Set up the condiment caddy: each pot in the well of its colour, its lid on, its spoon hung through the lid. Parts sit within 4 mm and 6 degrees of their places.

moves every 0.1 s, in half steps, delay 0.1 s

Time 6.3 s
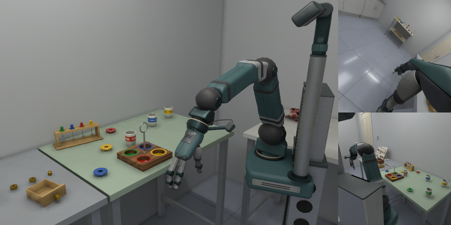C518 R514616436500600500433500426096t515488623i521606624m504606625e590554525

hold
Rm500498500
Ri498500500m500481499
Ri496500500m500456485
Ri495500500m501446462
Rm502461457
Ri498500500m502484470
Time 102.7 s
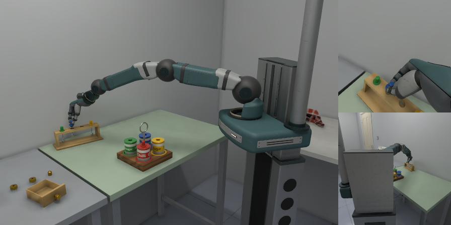C518 R378626591469592476427494568002t515534624i516558626m507544567e499559561

R504444499
R518462496
R535478490
R562488482
R585494476499500498500
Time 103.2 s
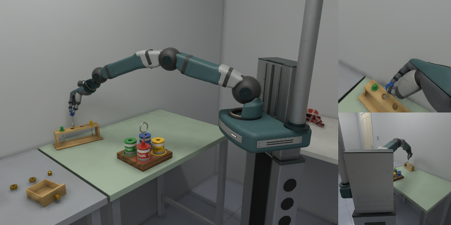C518 R382613590469592476427494568002t515534624i516558626m507544567e503545560

R601494473
R606496471
R608496470499500498500
R608496470
R610498469499502498500
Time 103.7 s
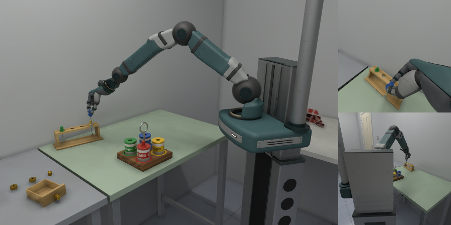C518 R408612583469592476428493569002t515534624i516558626m507544567e518519555

R608498468
R606496469
R608496468
R608496468
R608496468499502498500
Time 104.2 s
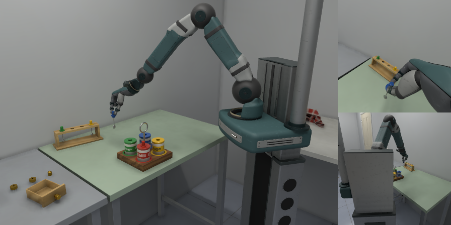C518 R438611575469592477428493570002t515534624i516558626m507544567e536503550

R604498469
R598500471
R583502477
R567506480499502498500
R545508488
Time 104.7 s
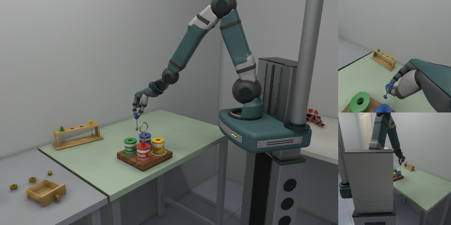C518 R465610567469592477429493570002t515534624i516558626m507544567e554494544

R525510493
R511508496
hold
hold
hold
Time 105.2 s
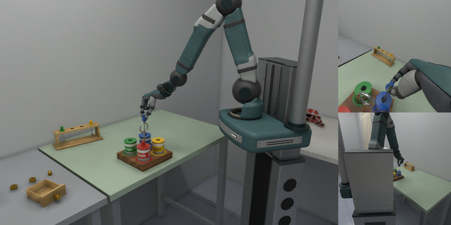C518 R472612566469592477430494571002t515534624i516558626m507544567e557493543

R498504501
R499512503501500502500
R501522502
R500532500
R500544500
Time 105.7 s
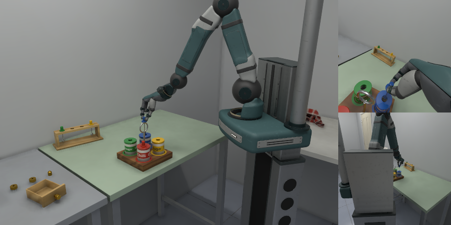C518 R472615566468592477430493571002t515534624i516558626m507544567e554494544

R500552500
R500552500
R500546500
R501536502
R501526502
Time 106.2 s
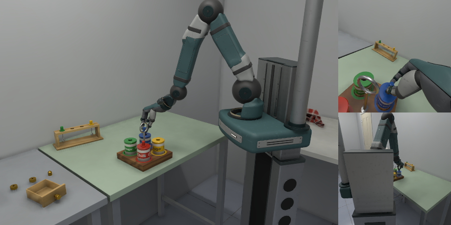C518 R472628566468592477430494571002t515534624i516558626m507544567e541500549

R500514500
hold
hold
Rt501505499i501495499
R501498502t500502500i500498500
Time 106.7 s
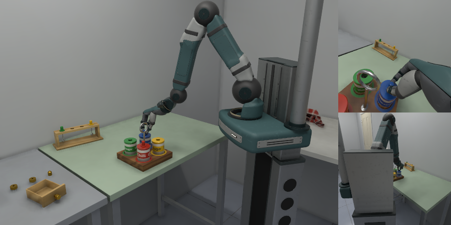C518 R472631566468592477430493571002t515534624i516558626m507544567e537502550

R500496500t500499500i500501500
R502492499t500497500i500503500
R502480499t500495499i499505499
R501468502t500493499i499508499m500500502
R499468515505500502500t500496500i499505500m500501504
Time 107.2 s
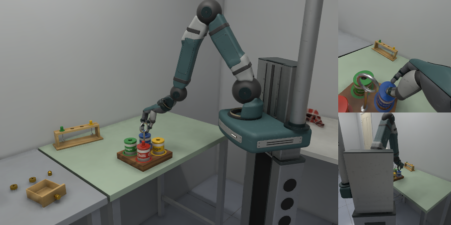C518 R472628566468592477430493571008t515530624i516562626m507544567e540501549

R497474533510500505500
R495476559515502505500m500501503
R495474582521504505500t500501500
R494474598525504506500m499500502
R494476604529502503500
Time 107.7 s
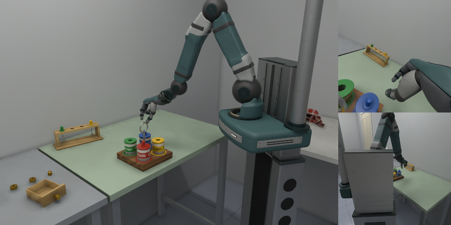C518 R471620581464593490431481570014t515527624i515567626m507545572e546498551

R494478608527502499500
R494478608526502495500m500499501
R494476608525502493500
R494476608522502490500m500500501
R495476606519502489500m500500501
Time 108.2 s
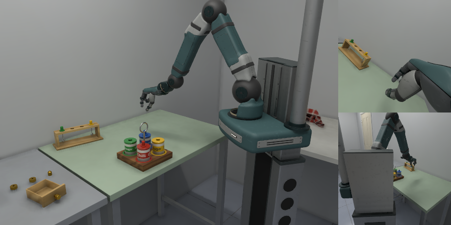C518 R468614610467594513431467565013t515527624i515567626m506543574e546500559

R495476599516502490500
R496480584510504492500
R497484569505506496500
R498488549
R501492532502504499500
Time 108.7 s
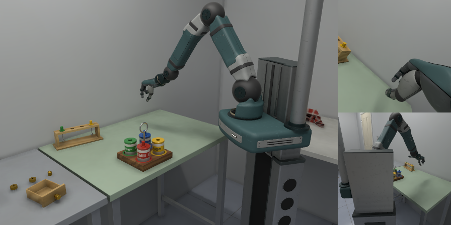C518 R467609633475594523431466564013t515527624i515567626m506543574e546503565

R502496516
hold
hold
hold
B501500502
B503500509
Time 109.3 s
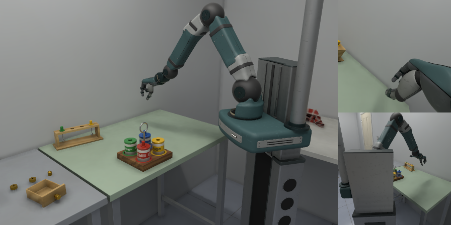C518 R467608636475594524432466565013t515527624i515567626m506543574e545503567

B505500520
B508500531
R499500498 B511500540
B514501548
R499500498 B516501557
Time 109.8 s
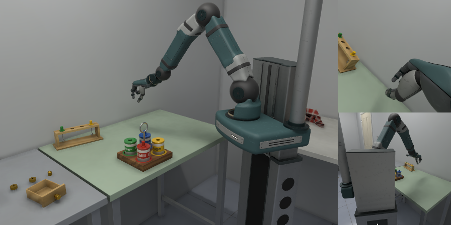C518 R454608621473594521425466557013t515527624i515567626m506543574e540503562

R499500498 B518501563
R499500498 B520501569
B521501573
R499500498 B522502577
R499500498500500500500 B523502580
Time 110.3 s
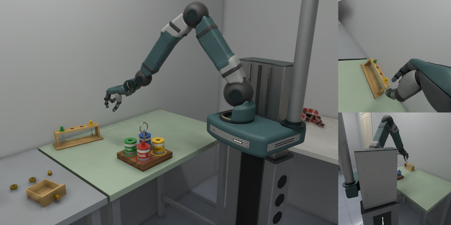C518 R427608579468594513413466536013t515527624i515567626m506543574e527503544

B523502579
B523502578
B522502576
B521502573
R502498499 B520501568
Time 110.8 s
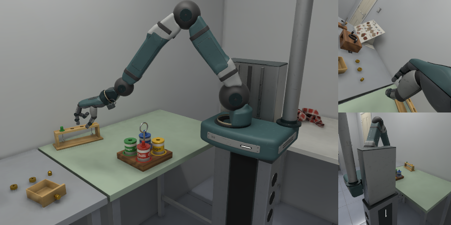C518 R411608522466594503406466509013t515527624i515567626m506543574e516503519

B518501562
R500500500 B516501556
R501500502 B514501549
B511501540
B508501530
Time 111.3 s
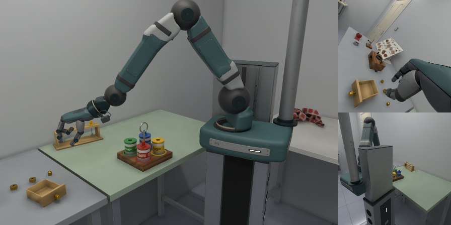C518 R411608481466594496407466489013t515527624i515567626m506543574e514503499

B505501520
R501500502 B503500509
R499500503 B506500502
B516500500
B530500499
